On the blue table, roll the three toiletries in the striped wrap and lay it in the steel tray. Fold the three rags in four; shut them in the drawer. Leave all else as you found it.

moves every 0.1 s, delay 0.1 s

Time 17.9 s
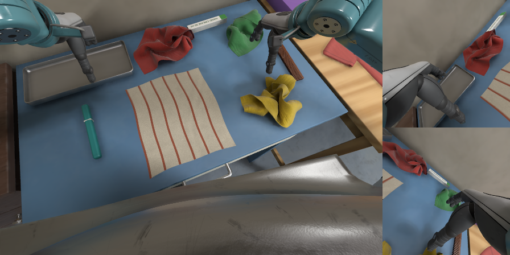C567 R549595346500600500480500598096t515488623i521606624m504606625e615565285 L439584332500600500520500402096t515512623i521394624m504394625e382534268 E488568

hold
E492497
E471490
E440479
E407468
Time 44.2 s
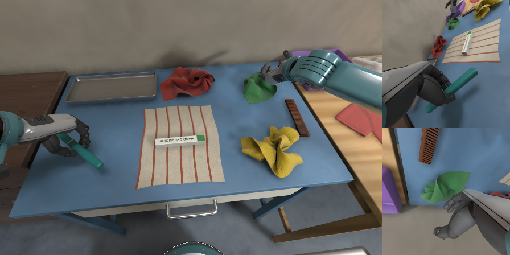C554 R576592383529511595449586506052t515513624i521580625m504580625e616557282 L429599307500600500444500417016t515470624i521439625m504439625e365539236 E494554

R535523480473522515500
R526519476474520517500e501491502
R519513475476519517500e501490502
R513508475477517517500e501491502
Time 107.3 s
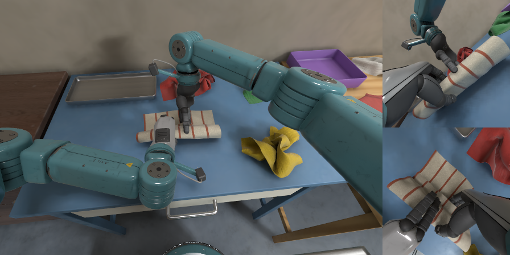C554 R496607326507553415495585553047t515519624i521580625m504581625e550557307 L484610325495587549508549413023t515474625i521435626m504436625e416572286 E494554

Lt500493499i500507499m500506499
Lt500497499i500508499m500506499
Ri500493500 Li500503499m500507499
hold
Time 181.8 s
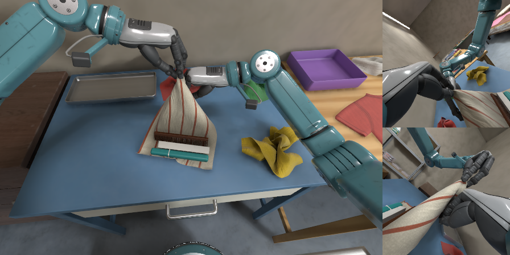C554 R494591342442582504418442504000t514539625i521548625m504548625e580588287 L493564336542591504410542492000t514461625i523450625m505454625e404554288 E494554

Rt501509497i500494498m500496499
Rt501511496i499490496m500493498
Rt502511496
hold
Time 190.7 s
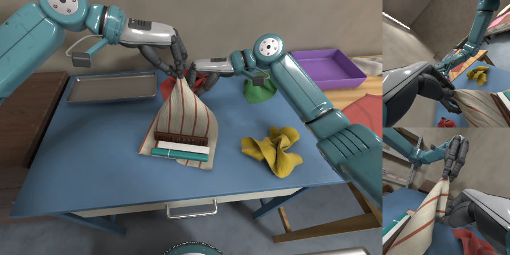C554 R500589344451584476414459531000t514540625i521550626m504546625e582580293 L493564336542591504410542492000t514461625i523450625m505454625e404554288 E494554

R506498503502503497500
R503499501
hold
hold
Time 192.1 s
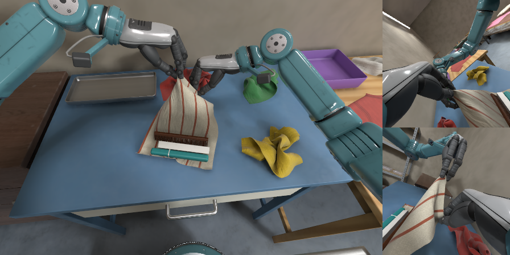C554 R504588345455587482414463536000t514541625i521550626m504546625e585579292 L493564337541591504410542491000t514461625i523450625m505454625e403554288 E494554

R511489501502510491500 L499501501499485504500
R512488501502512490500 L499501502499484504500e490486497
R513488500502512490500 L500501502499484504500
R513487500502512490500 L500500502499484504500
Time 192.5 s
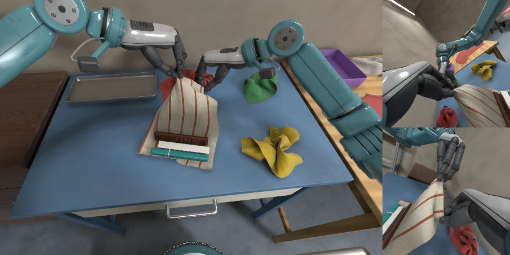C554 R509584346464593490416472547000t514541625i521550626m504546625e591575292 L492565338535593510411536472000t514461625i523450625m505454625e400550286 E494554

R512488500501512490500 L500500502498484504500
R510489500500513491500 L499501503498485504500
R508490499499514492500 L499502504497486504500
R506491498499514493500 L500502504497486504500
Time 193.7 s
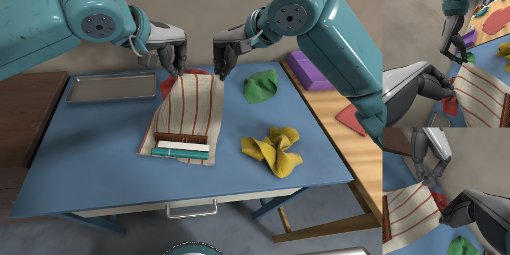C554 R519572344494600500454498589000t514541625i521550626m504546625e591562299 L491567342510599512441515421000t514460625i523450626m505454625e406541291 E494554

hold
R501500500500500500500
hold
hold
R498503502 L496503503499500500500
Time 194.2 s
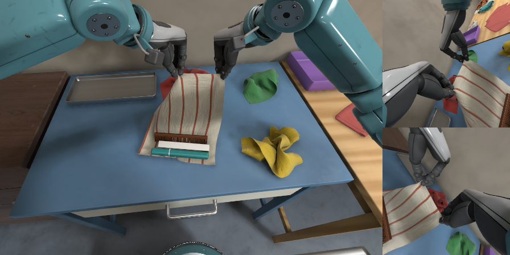C554 R520571344497600500458499591000t514541625i521551626m504546625e590561300 L491567342508599512443514419000t514460625i523449626m505454625e406540292 E494554

R494506505500500499500 L493506507499499501500
R489509509 L490509511499499501500e497500498
R487510512500501499500 L488510513499499501500
R485511512 L486511514498499501500
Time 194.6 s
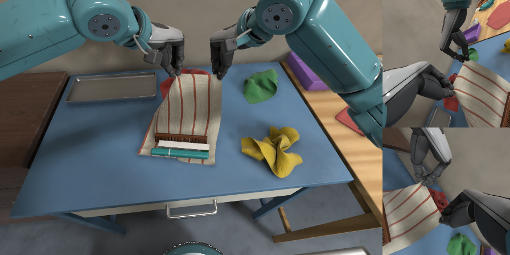C554 R517573346498600500459499591000t514541625i521551626m504546625e588561301 L489570345507599511444513418000t514460625i523450626m505454625e406540291 E494554

R485512513500501499500 L487512514
R484512513 L487511514499499501500
R485511512 L488511514498499501500
R486512511501501499500 L489513513498499501500
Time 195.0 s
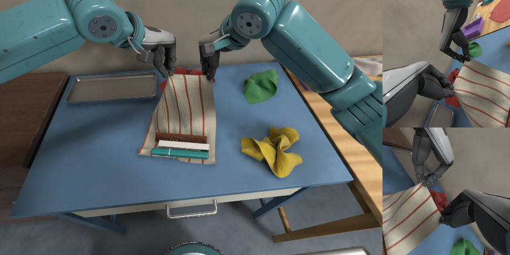C554 R511578352499600499460500592000t514541625i521551626m504546625e581562303 L484575351506599509445510417000t514460625i523450626m505454625e405542291 E494554

R487514511 L490514513498499502500
R489515511500502500500 L490515512498498502500
R491516510500502500500 L491516511498498502500
R491517510500502500500 L492518510498498502500
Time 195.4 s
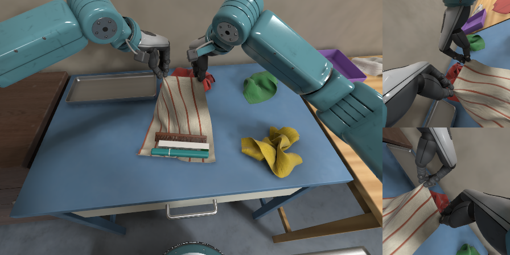C554 R506584357500600500462500593000t514541625i521551626m504546625e576564304 L479580356503600505447506416000t514460625i523450626m505454625e406544291 E494554

R491517510501502500500 L492518511497498502500
R492516510 L492517511497498501500
R494516509500502500500 L494517510498498501500
R500515508500502501500 L501517508499499501500
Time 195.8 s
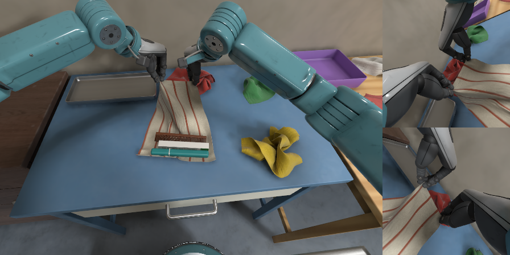C554 R502591361500600500464500593000t514541625i521551626m504546625e571566304 L475588361501600501449501414000t514460625i523450626m505454625e408547292 E494554

R507515507500502500500 L507516507
R513515507500502500500e510504497 L512515507
R515514507500503500500e512504497 L515515506e515503506
R516514507e511505496 L516515506
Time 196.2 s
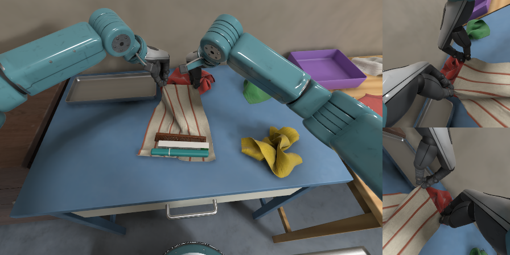C554 R504597364500600500467500594000t514541625i521551626m504546625e572568303 L477595364500600500450500414000t514460625i523450626m505454625e412550293 E494554

R515514506501502500500e510505495 L515514506
R515514505501502500500 L515515505
R515514505500502500500 L515515505
R515514505500502500500 L515515505
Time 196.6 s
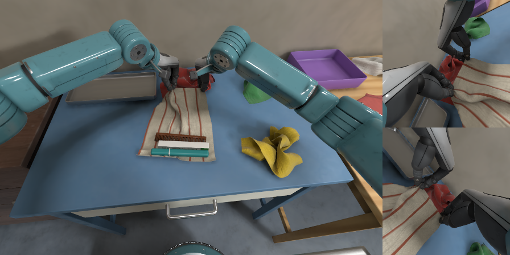C554 R511603367500600500471500596000t514541625i521551626m504546625e576570301 L484601366500600500450500413000t514460625i523450626m505454625e419552295 E494554

R515514505500502500500 L515516504
R515513504 L515516504
R515513504500501500500 L515515504
R513512503500502500500 L512513503
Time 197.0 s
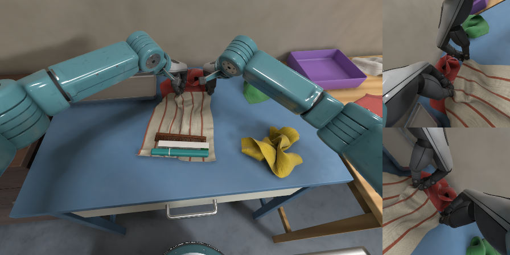C554 R517609369500600500473500596000t514541625i521551626m504546625e580572299 L491608368500600500450500414000t514460625i523450626m505454625e427555296 E494554

R509508503 L509509502
L504504502
R501501500
hold
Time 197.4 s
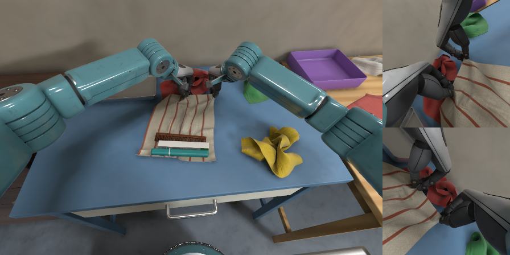C554 R521613370500600500474500597000t514541625i521551626m504546625e582573298 L495612369500600500450500414000t514460625i523450626m505454625e432557296 E494554

hold
R500501500m501497498 L500501500t502488496
R501502501t501506498i500497499m500502500 L500502500t502493497i498504498m500497500
R501502501t501495499i500507500m500512500 L500503499499499500500t501504499i498493500m499486502
R501503501t501488499i500514500m500516500 L499504499t501510499i499484501m499484501
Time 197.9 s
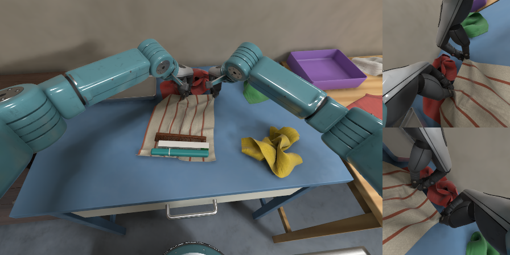C554 R521613370500600500474500597000t514541625i521551626m504547625e582573297 L495612369500600500450500413000t514460625i523449625m505453625e432557296 E494554

R501503501t501487500i500516500m500514500 L499504500t501512500i499485500m500485500
R501503501500499500500i500510499m500509500 L500504500i500491499m500491499
R501502501t500496500 L501503500t500504500i500498499m500496500
R502502501t500499500i500499500 L500502500
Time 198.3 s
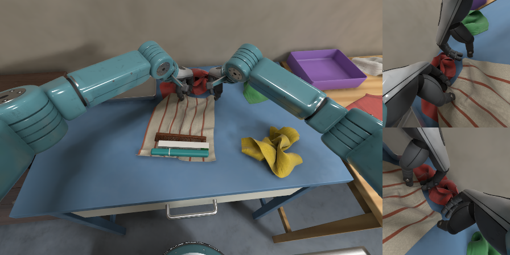C554 R522614370500600500474500596020t515529624i521566626m504564625e582574297 L494614369500600499451500413020t515471624i521435625m504436625e432558296 E494554

hold
hold
hold
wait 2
R500495501t500495500i500506500m500506500 L500496500t500506500i500494500m500494500
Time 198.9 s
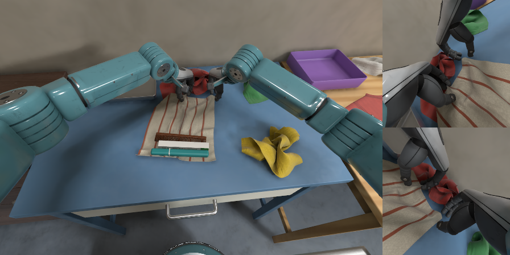C554 R522615371500600500474500596022t515528624i521565626m504565625e582574297 L494614369500600499451500413022t515472624i521435625m504434625e432558296 E494554

R501490501t500489500i500512500m500511500 L499490500t500512500i500488500m500488500
R502484501t500487500i500513500m500513500 L499484500t500516500i500484500m500484500
R503481500 L498481499t500514500i500486500m500486500
R505480497499500500500 L496480493501499500500t500509500
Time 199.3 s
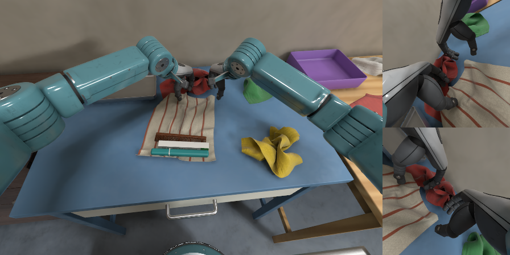C554 R523610371500600500474500596045t515517624i521577626m504577625e582572298 L494609369500600500451500413049t515485624i521421625m504420626e431556296 E494554

R506481492 L492481486501497500500
R508483485 L486483475500494500500e469492495
R510485479 L482485467499491500500e464492492
R512486475 L480486462499490500500
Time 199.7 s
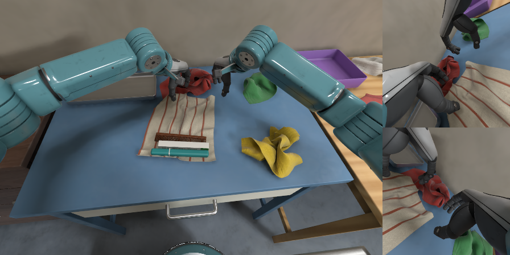C554 R526602366500600500474500596050t515514624i521579626m504580625e586570298 L490602361500600501456501410061t515491624i521415625m504415625e422553296 E494554

R512486475 L479487461499490500500
R512487475 L479488461500490500500
R511488475 L478489462499490500500
R510491477e517495492 L473492465499490500500
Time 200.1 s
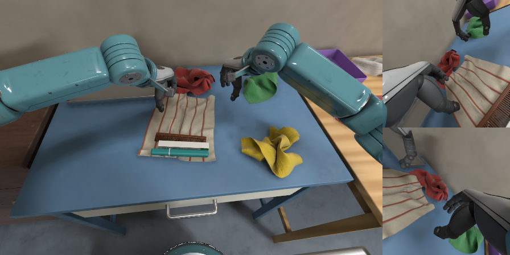C554 R531596356500600500474500596050t515514624i521579626m504580625e595570294 L481596345500600501470501405061t515491624i521415625m504415625e408552291 E494554

R508493479 L468496468499490500500
R507496480 L465499470499490501500e470497480
R507497482 L465500472499491501500e472496479
R506499485 L471500477499492500500e477497481
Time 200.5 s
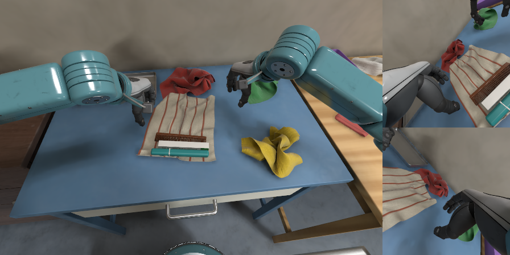C554 R534594347500600500474500596050t515514624i521579626m504580625e601568290 L467594332500600501484501401061t515491624i521415625m504415625e395551283 E494554

R503499490 L479501484499494500500
R502499495 L489501492
hold
hold
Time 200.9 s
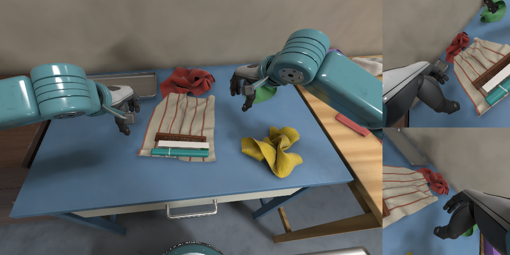C554 R536593343500600500474500596050t515514624i521579626m504580625e604568288 L460594326500600500491500400061t515491624i521415625m504415625e388550277 E494554

hold
L508502498501499500500t500498500i500502500m500502500
L518505495
L530508491502499500500
L537510489503499500500
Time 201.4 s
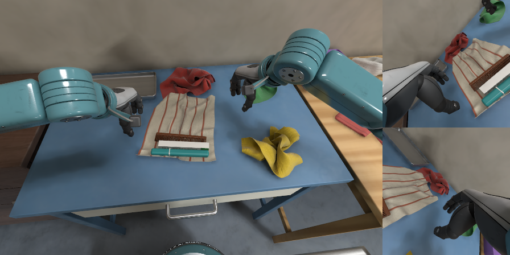C554 R536593343500600499474500596050t515514624i521579626m504580625e604568288 L463595325500600501492501400059t515490624i521416625m504416626e390552279 E494554

L541511488503499500500
L541512488503499500500e538512521
L540512489503498500500e539511518
L538511489503498500500e539513514
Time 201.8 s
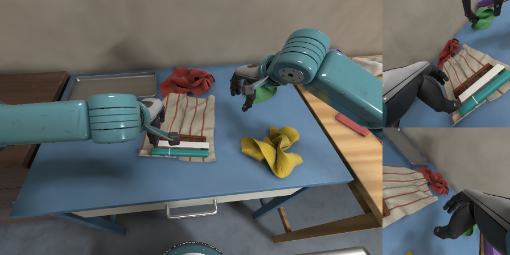C554 R536593343500600499474501596050t515514624i521579626m504580625e604568288 L479600320500600505494505400058t515490624i521417625m504416626e404557287 E494554

L531513490e532513508
L522516492501500500500e522512504
L514516494
L509516495
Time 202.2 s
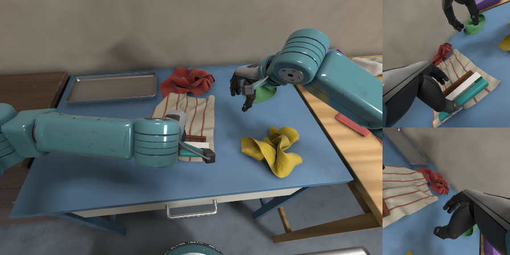C554 R536593343500600499474500596050t515514624i521579626m504580625e604568288 L493606316500600508495508400058t515490624i521417625m504417626e418563291 E494554

L505513497
L502511499
L500509500
L500508500
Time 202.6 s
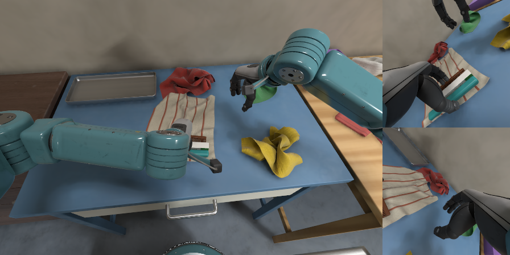C554 R536593343500600499474500596050t515514624i521579626m504580625e604568288 L495611315500600508495508400058t515490624i521417625m504417626e421566291 E494554

L500507500
L500505500
hold
hold
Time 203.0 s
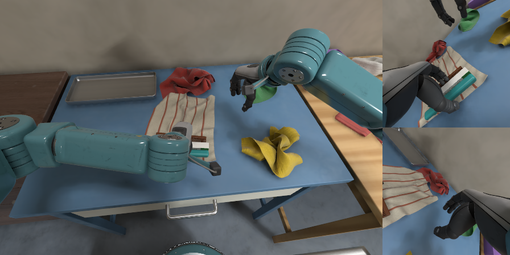C554 R536593343500600499474500596050t515514624i521579626m504580625e604568288 L495614315500600508495508400058t515490624i521417625m504417626e421568290 E494554

hold
Lt500495500i500506500m500505500
hold
Lt500495500i500505500m500505500
Lt500496500i500505500m500505500
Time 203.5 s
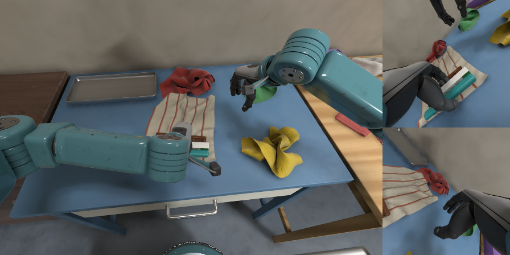C554 R536593343500600499474500596050t515514624i521579626m504580625e604568288 L495614315500600508495508400049t515486624i521422625m504421626e421568290 E494554

Lt500496500m500506500
Lt500496500i500504500m500505500
L500501500t500496500i500504500m500506500
Lt500496500i500504500m500506500
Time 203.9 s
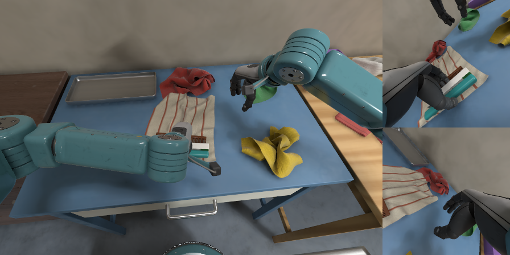C554 R536593343500600499474500596050t515514624i521579626m504580625e604568288 L495614315500600508495508400039t515481624i521427625m504427626e421568290 E494554

Lt500501500i500504500m500500499
Lt500498500i499500500m500501499
Lt500493499i500502500m500502499
Lt501489498i500504499m500504499
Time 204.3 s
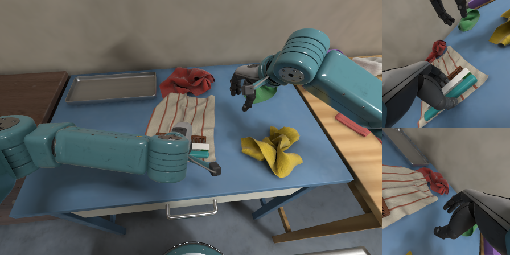C554 R536593343500600499474500596050t515514624i521579626m504580625e604568288 L495614315500600508495508400038t515481625i521428625m504428625e421568290 E494554

hold
Li500506499m500505499
hold
hold
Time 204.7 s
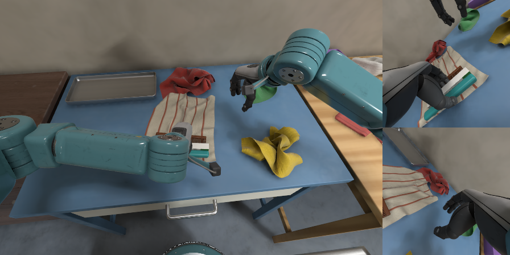C554 R536593343500600499474500596050t515514624i521579626m504580625e604568288 L495614315500600509495509400035t515479624i521429625m504429625e421568290 E494554

Lt500491499
hold
hold
hold
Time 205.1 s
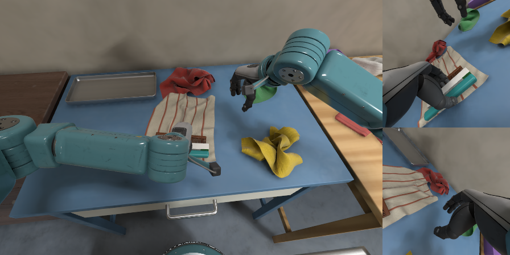C554 R536593343500600499474500596050t515514624i521579626m504580625e604568288 L495614315500600509495509400035t515480624i521429625m504429625e421568290 E494554

hold
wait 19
Lt499491498
hold
hold
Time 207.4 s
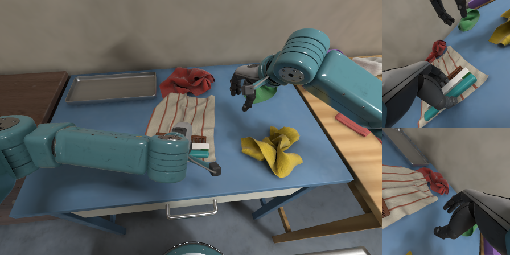C554 R536593343500600499474500596050t515514624i521579626m504580625e604568288 L495614315500600508495508400035t515480624i521429625m504429625e421568290 E494554

hold
hold
Lt500491499
hold
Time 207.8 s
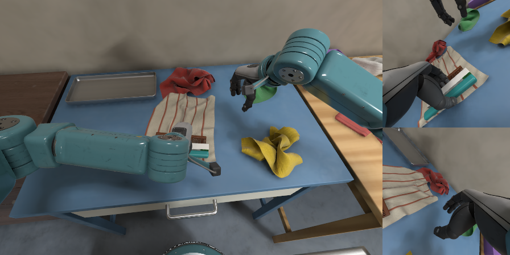C554 R536593343500600499474500596050t515514624i521579626m504580625e604568288 L495614315500600509495509400035t515480624i521429625m504429625e421568290 E494554

hold
Lt501491498
hold
hold
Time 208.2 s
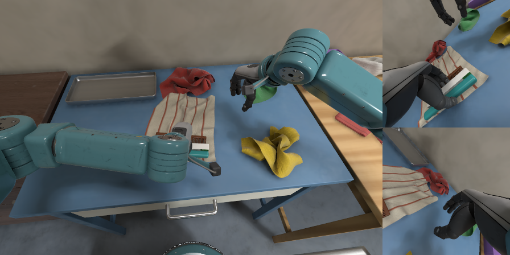C554 R536593343500600499474500596050t515514624i521579626m504580625e604568288 L495614315500600509495508400035t515480624i521429625m504429625e421568290 E494554

hold
hold
hold
hold
hold
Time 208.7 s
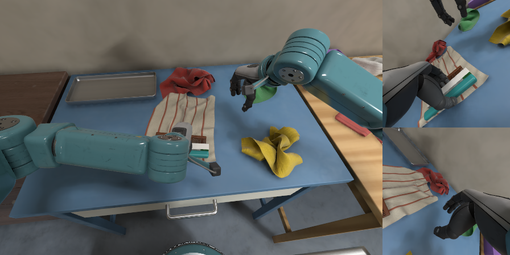C554 R536593343500600499474500596050t515514624i521579626m504580625e604568288 L495614315500600509495509400035t515480624i521429625m504429625e421568290 E494554

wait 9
Li499505499
hold
hold
Li500505499
hold
L500500501m501504500
L499500502
L499500504
L499499506500500499500
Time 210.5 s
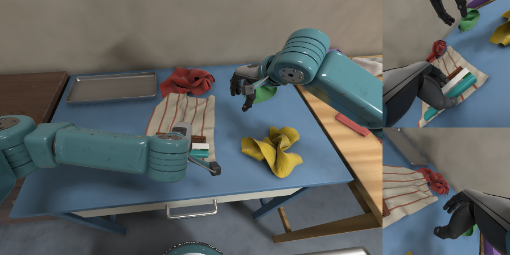C554 R536593343500600499474500596050t515514624i521579626m504580625e604568288 L495614315500600508495508400035t515480624i521429625m504429626e420568290 E494554

L500499507
L500499508
L500500509
L499500509e499495502
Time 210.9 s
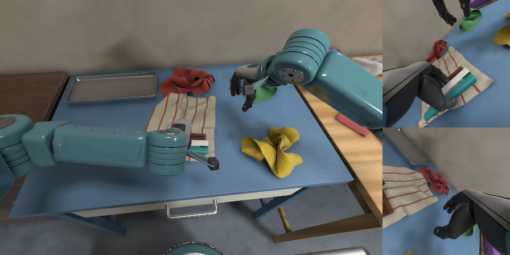C554 R536593343500600499474500596050t515514624i521579626m504580625e604568288 L495614318501600508495508400035t515480624i521429625m505429626e420567290 E494554

L499500509
L499500509
L500500509
L500500509
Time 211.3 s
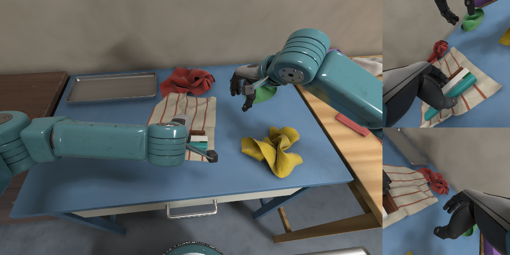C554 R536593343500600499474500596050t515514624i521579626m504580625e604568288 L495614322501600508495508400035t515480624i521429625m505429626e419566291 E494554

L499500509m500503499
L499500507
L500500505
hold
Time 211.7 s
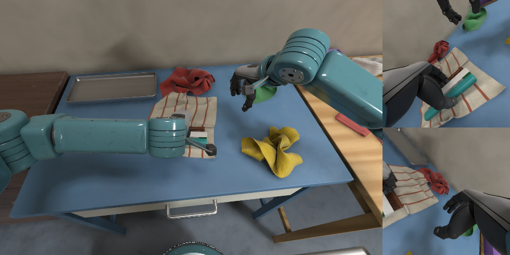C554 R536593343500600499474500596050t515514624i521579626m504580625e604568288 L494614325501600508495508400035t515480624i521429625m504429626e419565291 E494554

hold
Lt500491499m500504499
hold
hold
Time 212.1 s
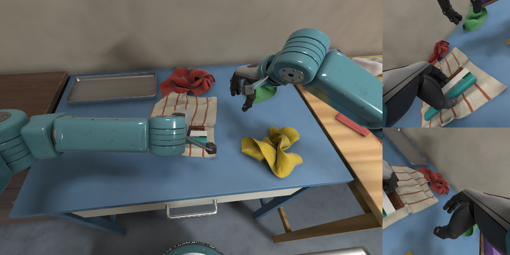C554 R536593343500600499474500596050t515514624i521579626m504580625e604568288 L495614326501600508495508400036t515480624i521429625m504429626e419565291 E494554

hold
hold
L500498500
L500497499
L500495498
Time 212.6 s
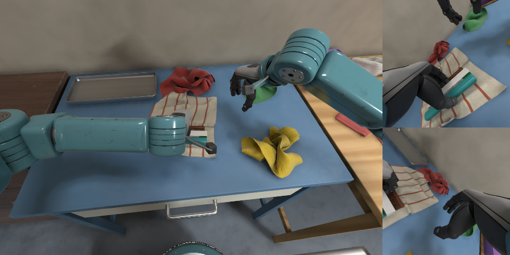C554 R536593343500600499474500596050t515514624i521579626m504580625e604568288 L495614326501600508495508400035t515480624i521429625m504429626e419565291 E494554

L500494498
L500494499
L500496499
L500498499
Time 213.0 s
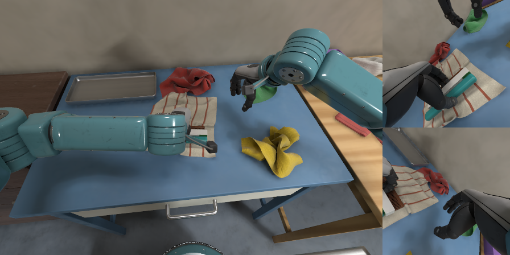C554 R536593343500600499474500596050t515514624i521579626m504580625e604568288 L495611325501600509495509400035t515480624i521429625m504429626e419564291 E494554

hold
Li500505499
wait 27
Lm499504499
hold
hold
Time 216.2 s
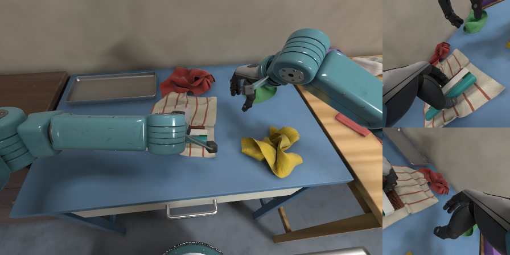C554 R536593343500600499474500596050t515514624i521579626m504580625e604568288 L495611325501600508495508400035t515480624i521429625m504429626e419564291 E494554

hold
hold
hold
Lm501504499
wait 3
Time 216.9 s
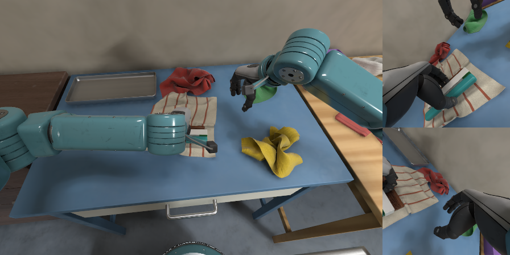C554 R536593343500600499474500596050t515514624i521579626m504580625e604568288 L495611325501600508495508400035t515480624i521429625m504429626e419564291 E494554

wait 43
Lm500504498
hold
hold
Lm500504499
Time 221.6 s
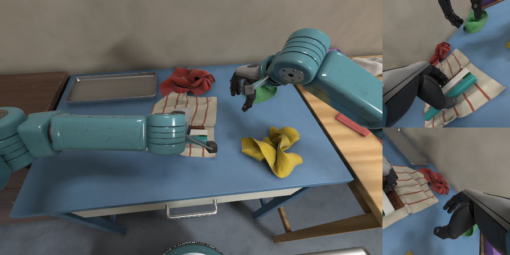C554 R536593343500600499474500596050t515514624i521579626m504580625e604568288 L495611325501600508495508400035t515480624i521429625m504429625e419564291 E494554

hold
hold
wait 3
L500501500
L500503499501500501500
